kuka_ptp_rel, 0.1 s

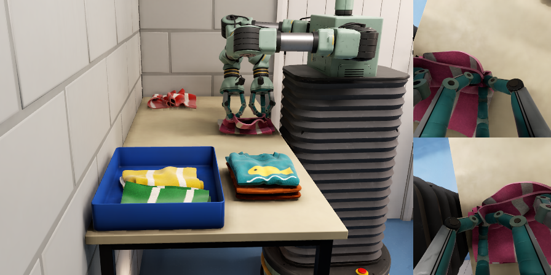R joints 95 24 -115 136 -131 55 -30, 307 14 75, -2 44 -90, 71 -62 -32, 5, tips 0 -7 145, 11 8 141, -8 7 144. L joints 93 -1 -108 93 -130 121 97, 430 22 76, 1 44 -90, 70 64 32, 6, tips 0 11 145, 12 -3 144, -10 -4 143. Torso joints 324. Base. Camera 660 1574 506, -8 -95 -31, -100 8 1

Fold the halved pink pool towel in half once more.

R: PTP_REL {A1 0.07, A2 -0.39, A3 0.05, A4 -0.19, A5 0.15, A6 0.23, A7 0.03}
R: GRIP(27.8)
L: PTP_REL {A1 -0.04, A2 0.46, A3 0.09, A4 0.61, A5 -0.20, A6 -0.25, A7 0.39}
L: GRIP(30.5)
